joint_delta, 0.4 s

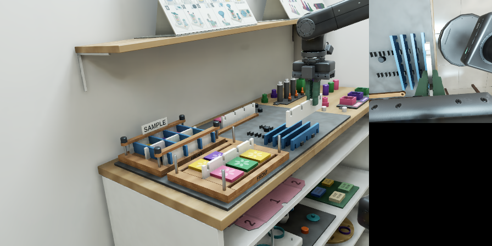R joints -33 4 103 0 72 -79, 355 113 141, 0 0 -100, -93 -38 0, 7. Torso joints 327. Base. Camera -386 845 414, 88 -36 -30, -40 -91 -9

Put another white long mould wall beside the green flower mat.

R340512457505531659493 B500500500
